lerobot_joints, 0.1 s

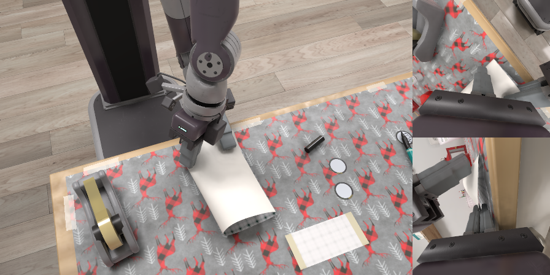R joints -59 86 11 72 60 -76 -99, 486 149 16, 99 0 -16, -16 0 -99, 6. L joints -9 43 33 83 65 16 -17, 500 62 30, 19 -29 -94, -55 76 -35, 0. Torso joints 683. Camera 770 -2 573, -48 18 -86, 33 95 1
{"right_j1.pos": -58.6, "right_j2.pos": 86.4, "right_j3.pos": 10.9, "right_j4.pos": 72.2, "right_j5.pos": 60.4, "right_j6.pos": -75.5, "right_j7.pos": -99.3, "right_grip.pos": 6, "left_j1.pos": -9.0, "left_j2.pos": 42.7, "left_j3.pos": 32.6, "left_j4.pos": 83.4, "left_j5.pos": 64.5, "left_j6.pos": 16.2, "left_j7.pos": -17.3, "left_grip.pos": 0, "t1.pos": 682.7}

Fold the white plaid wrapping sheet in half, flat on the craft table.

{"right_j1.pos": -58.5, "right_j2.pos": 86.6, "right_j3.pos": 10.9, "right_j4.pos": 72.1, "right_j5.pos": 60.2, "right_j6.pos": -74.4, "right_j7.pos": -99.4, "right_grip.pos": 6, "left_j1.pos": -9.4, "left_j2.pos": 44.5, "left_j3.pos": 34.9, "left_j4.pos": 79.9, "left_j5.pos": 67.1, "left_j6.pos": 15.8, "left_j7.pos": -19.5, "left_grip.pos": 0, "t1.pos": 682.2}
